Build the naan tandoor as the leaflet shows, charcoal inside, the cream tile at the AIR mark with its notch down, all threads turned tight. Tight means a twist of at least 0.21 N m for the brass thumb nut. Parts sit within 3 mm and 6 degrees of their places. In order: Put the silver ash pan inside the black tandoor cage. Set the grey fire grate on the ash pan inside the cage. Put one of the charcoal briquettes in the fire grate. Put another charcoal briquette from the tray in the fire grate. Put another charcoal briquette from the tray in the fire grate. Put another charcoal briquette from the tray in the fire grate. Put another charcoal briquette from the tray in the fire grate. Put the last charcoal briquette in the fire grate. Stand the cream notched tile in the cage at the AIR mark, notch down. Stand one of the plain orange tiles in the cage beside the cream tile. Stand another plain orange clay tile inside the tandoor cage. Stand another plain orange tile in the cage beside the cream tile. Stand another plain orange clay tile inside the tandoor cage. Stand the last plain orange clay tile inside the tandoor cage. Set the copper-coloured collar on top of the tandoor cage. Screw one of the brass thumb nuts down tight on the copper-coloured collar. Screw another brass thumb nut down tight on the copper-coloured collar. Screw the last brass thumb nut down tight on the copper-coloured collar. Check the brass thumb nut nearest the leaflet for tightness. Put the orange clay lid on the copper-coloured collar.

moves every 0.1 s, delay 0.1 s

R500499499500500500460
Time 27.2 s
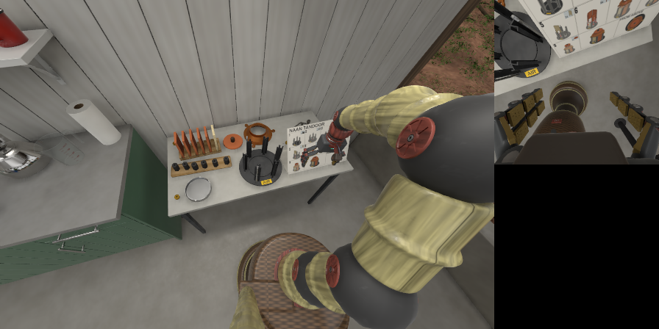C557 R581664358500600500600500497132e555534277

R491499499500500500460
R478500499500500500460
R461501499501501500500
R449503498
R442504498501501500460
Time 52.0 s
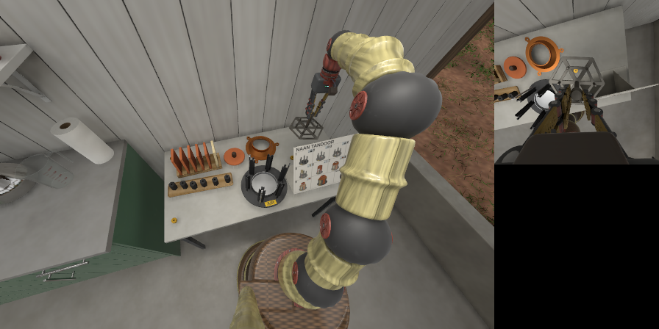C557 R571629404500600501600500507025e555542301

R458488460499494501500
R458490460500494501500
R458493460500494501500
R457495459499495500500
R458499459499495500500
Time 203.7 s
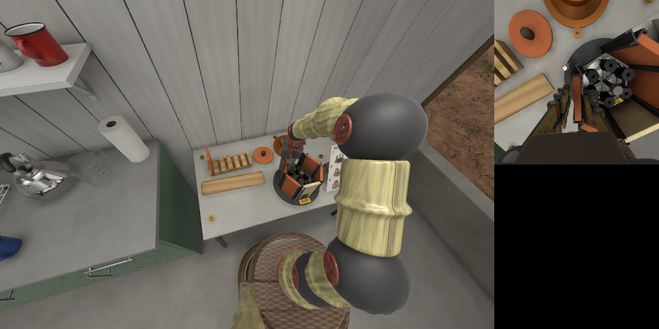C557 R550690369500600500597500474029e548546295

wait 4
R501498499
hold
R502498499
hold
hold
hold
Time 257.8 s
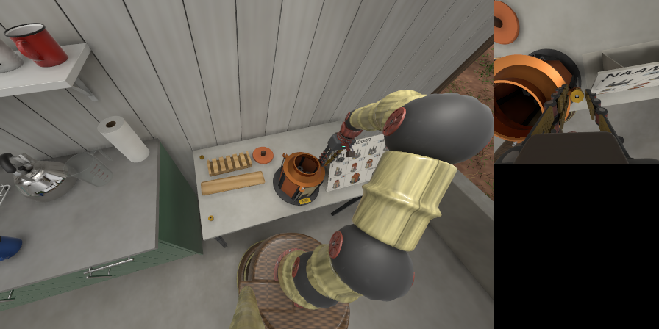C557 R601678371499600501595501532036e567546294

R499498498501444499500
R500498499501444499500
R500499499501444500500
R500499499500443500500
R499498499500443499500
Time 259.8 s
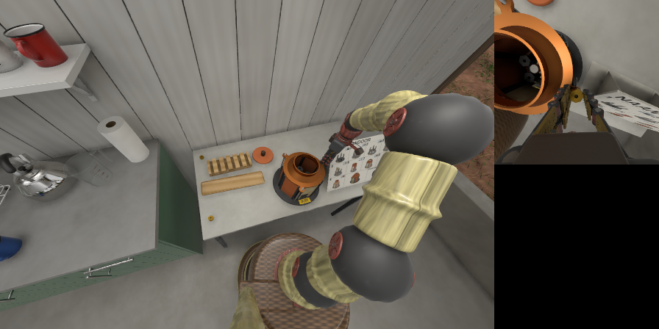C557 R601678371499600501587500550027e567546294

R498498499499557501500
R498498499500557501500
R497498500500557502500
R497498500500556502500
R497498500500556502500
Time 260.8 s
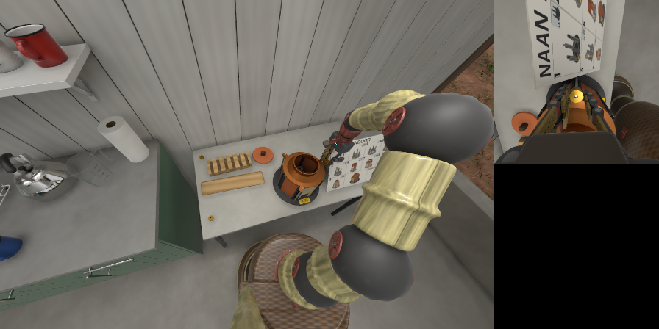C557 R601678371500600500513500401027e567546295

R498498501500556501500
R498498501500556501500
R498498501500557501500
R499498501500557501500
R499498501500557501500
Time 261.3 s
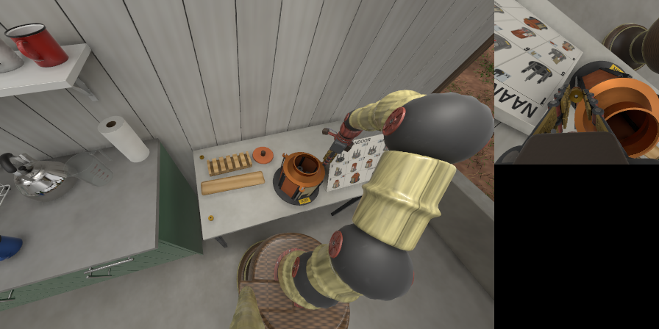C557 R601678371499600500425500434027e567546295

R499498501500556501500
R499498501500556501500
R499498501500553501500
R499498501501535501500
R499498501501515500500
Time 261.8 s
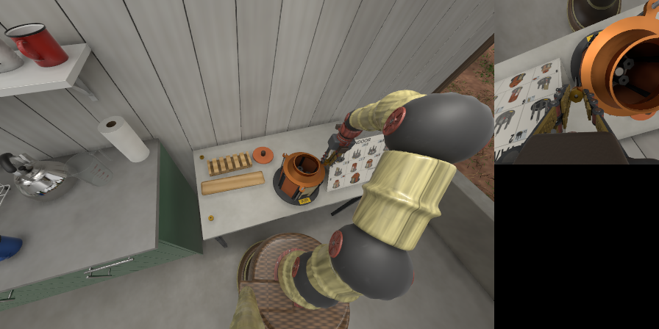C557 R601678371499600501401499515027e567546295

hold
hold
hold
R499498499500500500500
hold
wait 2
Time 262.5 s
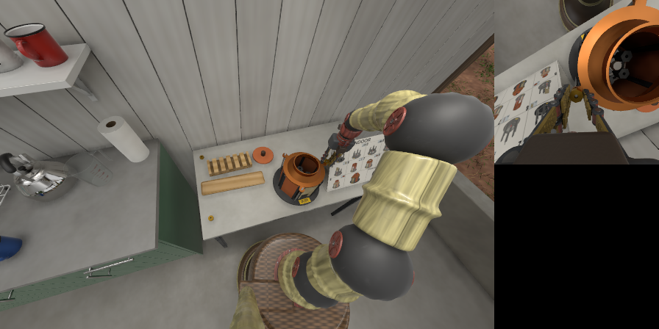C557 R601678371499600501402499519027e567546294

R499498499500500500500
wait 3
R499498500500498500510
R500498500501493500509
R500498501501475500500
R499498500501456500500
R499499499500445499500
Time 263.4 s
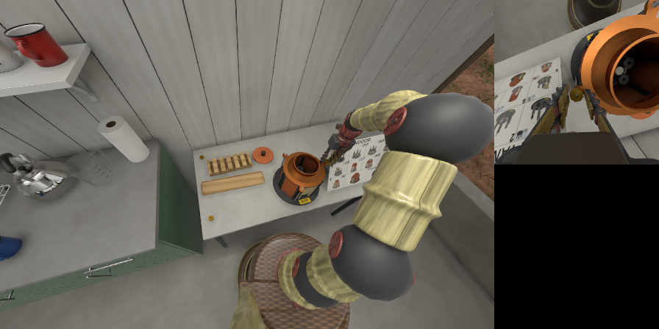C557 R601678372499600501401499487036e568546294

R499499499500444499500
R499498499500444499500
R499498499501444500500
R500498498501443500500
R500499498501443500500
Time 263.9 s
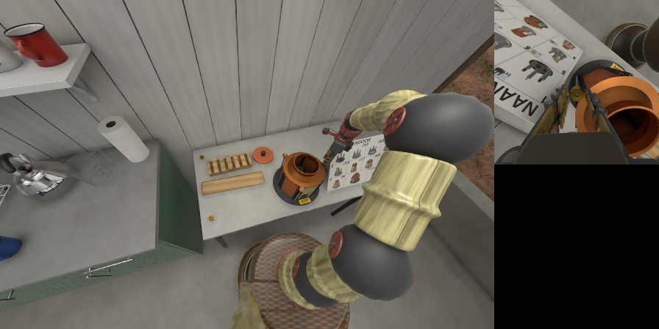C557 R601678371499600501456500410036e568546294

R499499499500443499500
R499499500500444499500
R499498499501444499500
R500498499501444500500
R500498498501443500500
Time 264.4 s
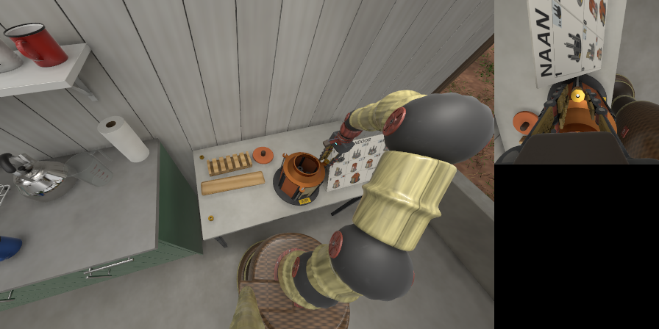C557 R601678371499600501550502413036e568546294

R499498499500443499500
R499499499501443499500
R499499499501444499500
R500498498501444499500
R499498498500444499500
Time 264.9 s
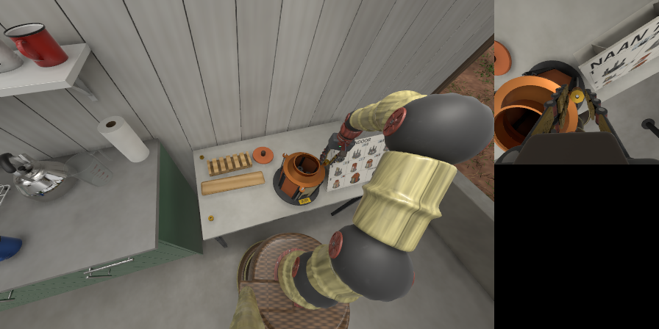C557 R601678371499600501600501493036e567546294

R499498499500443499500
R499499499500443500500
R500498499501443500500
R500498499501444499500
R500498499501444499500
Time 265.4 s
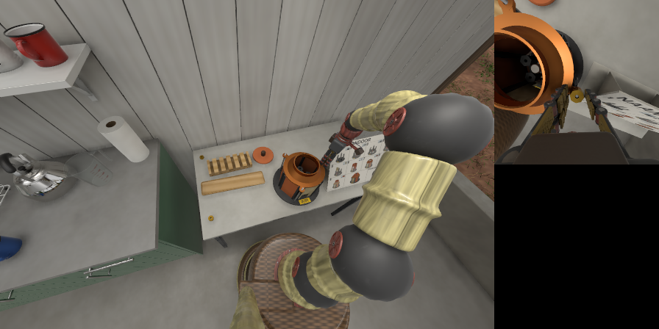C557 R601678371499600501561500579036e567546294

R499499499501447499482
R499499499501467500500
R499498499500492500500
R500498499500522500500
R499498499499544500500
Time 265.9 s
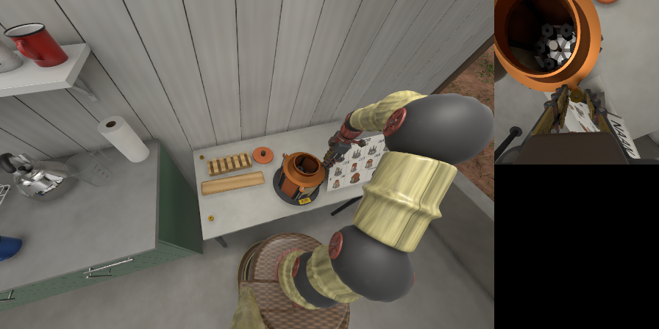C557 R601678371499600501528499596033e567546294

R499499499499555501500
R499498499500557501500
R499498499500557501500
R498498499499558500500
R498498499499558501500
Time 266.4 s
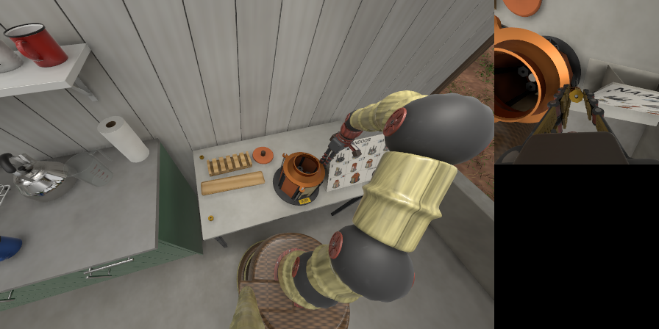C557 R601678371499600501595501531027e567546294

R498498499499555501500
R498498499500542501500
R498498499500529501500
R498498499500521501500
R497498500500519501500
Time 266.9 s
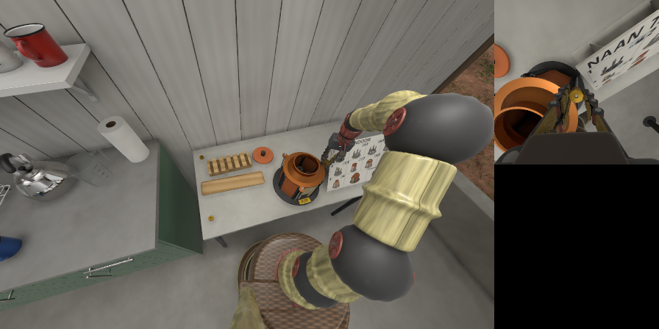C557 R601678371499600501593501464027e567546294

R497498500500519501500
R497498500500521501500
R498498500500534501500
R498498500500544501500
R498498500500535501500
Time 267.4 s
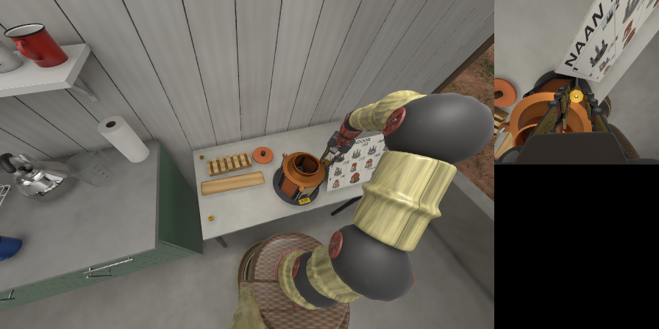C557 R601678371499600501564501423027e567546295

R498498500500519501500
R498498500500508501500
R498498500501506500500
R498498500501505500500
R498498500501506500500
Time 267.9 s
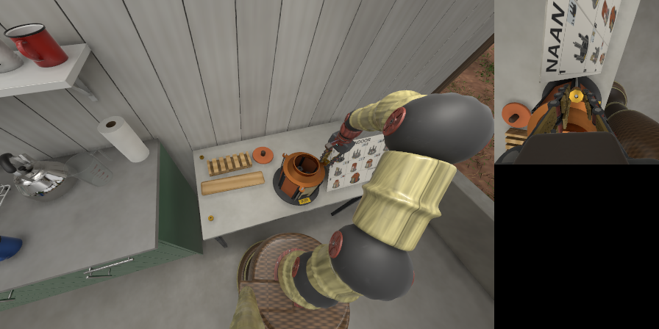C557 R601678371499600501546501411027e567546294

R498498501500510501500
R498498501500514501500
R498498501500516501500
R498498501501517500500
R498498501501517500500
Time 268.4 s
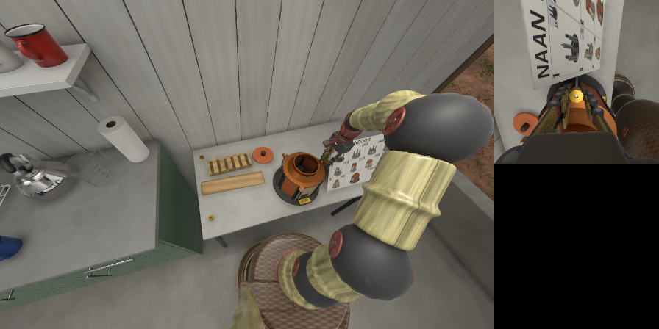C557 R601678371499600500524501403027e567546295

R498498501501517500500
R498498501500517501500
R498498501500517501500
R498498501501517500500
R498498501501517500500
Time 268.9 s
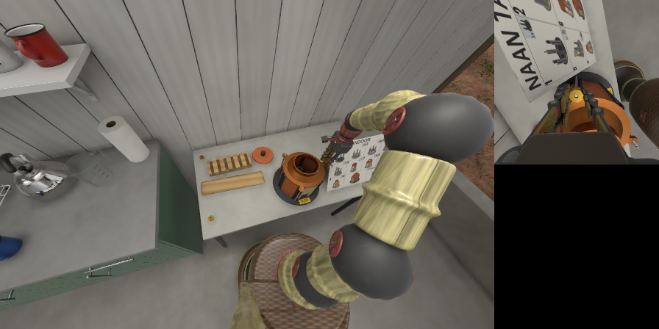C557 R601678371499600500494500400027e567546295

R498498501501517500500
R498498501501517500500
R498498501500517500500
R498498501500517500500
R499498501501516501500
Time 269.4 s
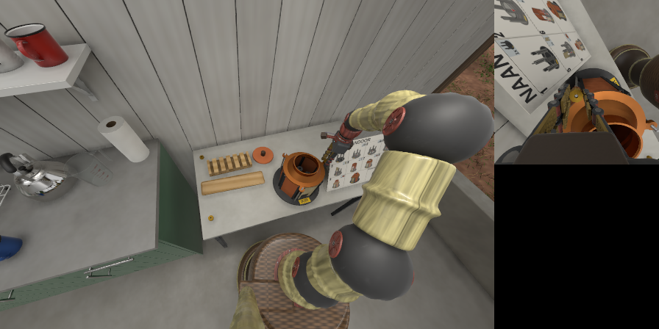C557 R601678371499600500465500406027e567546295

R499498501501516501500
R499498501501517500500
R499498501500517500500
R499498501500517500500
R499498500500517500500
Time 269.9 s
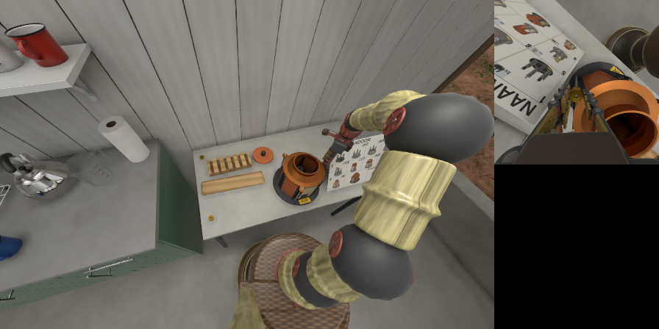C557 R601678371499600500439500421027e568546295

R499498500500517500500
R499498500500517500500
R499498500500517500500
R499498500500517500500
R499498500500517500500
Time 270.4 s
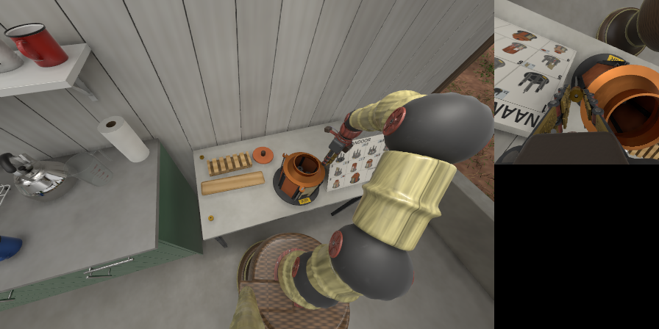C557 R601678371499600501418500443027e567546295

R499498500500517500500
R499498500500517500500
R499498500500517501500
R499498500500517501500
R499498500500515500500
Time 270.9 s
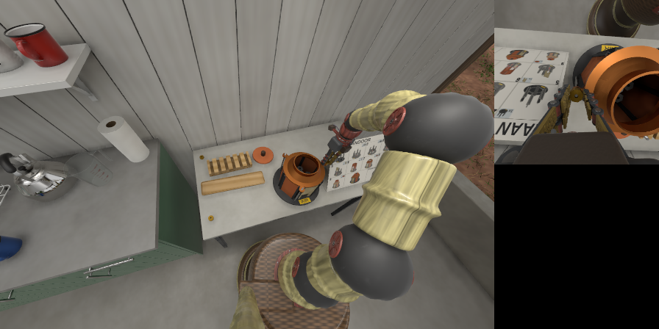C557 R601678371499600501405499470027e567546295

R499498500500510500500
hold
hold
R499498500501498500510
R499498500501493500509
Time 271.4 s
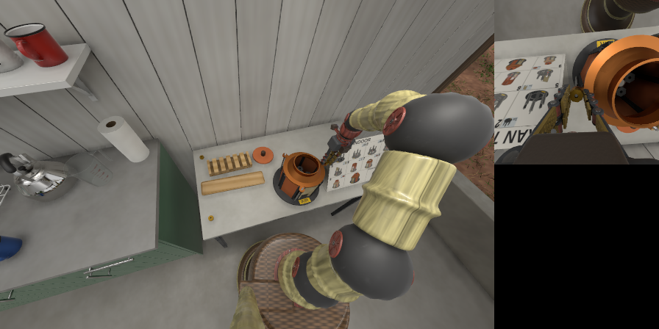C557 R601678371499600501402499478027e567546295

R499498500501475500500
R499498500500456500500
R499498499500445499500
R499498499501443499500
R499498498501444500500
